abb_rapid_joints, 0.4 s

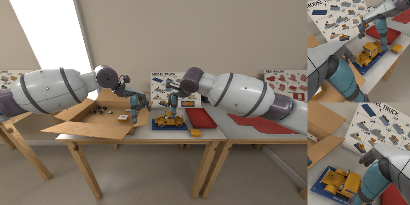R joints 118 44 -75 104 59 -75 64, 829 -110 121, 0 15 -99, 100 0 0, 115, tips 21 -9 153, 30 125 155, 6 127 154. L joints 124 48 -80 107 90 -61 40, 738 57 150, -26 -29 -92, -88 46 10, 85, tips 22 14 152, 21 -129 153, 9 -55 93. Torso joints 292. Base. Head 0 28. Camera 265 -1 469, 88 0 -47, 0 -100 0
T_ROB_R: MoveAbsJ [118.2,44.0,-75.4,104.4,59.0,-75.4,63.6], vmax, fine, tool0;
T_ROB_R: g_MoveTo 115.3;
T_ROB_R: Set_thumb [21.4,-9.5,152.7];
T_ROB_R: Set_index [30.1,125.4,154.9];
T_ROB_R: Set_middle [5.5,127.2,154.3];
T_ROB_L: MoveAbsJ [123.7,48.3,-80.2,106.6,90.5,-61.1,39.6], vmax, fine, tool0;
T_ROB_L: g_MoveTo 84.8;
T_ROB_L: Set_thumb [21.6,13.6,151.7];
T_ROB_L: Set_index [21.4,-128.6,153.1];
T_ROB_L: Set_middle [8.8,-54.6,92.7];
Set_torso [291.6];
Set_base [0.0,0.0,0.0];
Set_head [-0.1,28.0];

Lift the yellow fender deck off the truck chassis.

T_ROB_R: MoveAbsJ [118.1,42.3,-78.3,104.6,54.8,-77.3,64.4], vmax, fine, tool0;
T_ROB_R: g_MoveTo 84.5;
T_ROB_R: Set_thumb [21.4,7.0,153.4];
T_ROB_R: Set_index [30.0,114.6,154.7];
T_ROB_R: Set_middle [5.5,107.8,154.3];
T_ROB_L: MoveAbsJ [124.5,48.4,-80.9,106.7,90.8,-60.8,39.7], vmax, fine, tool0;
T_ROB_L: g_MoveTo 84.9;
T_ROB_L: Set_thumb [21.6,13.7,151.5];
T_ROB_L: Set_index [21.4,-129.1,152.9];
T_ROB_L: Set_middle [8.8,-54.6,92.8];
Set_torso [290.6];
Set_base [0.1,0.0,0.0];
